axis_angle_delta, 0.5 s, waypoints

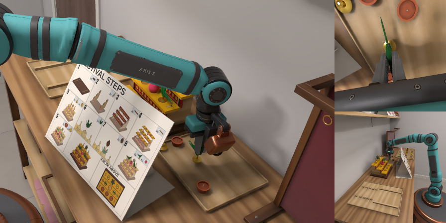R 789 -32 840, 0 0 -100, 98 21 0, 9. Base. Camera 457 -769 1543, 23 78 -59, 97 -21 10

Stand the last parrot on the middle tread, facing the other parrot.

position: -2.5 7.6 9.2; rotation: -0.17 -0.41 0.90 0.2; gripper: 0.0
base: 0.0 0.0 0.0
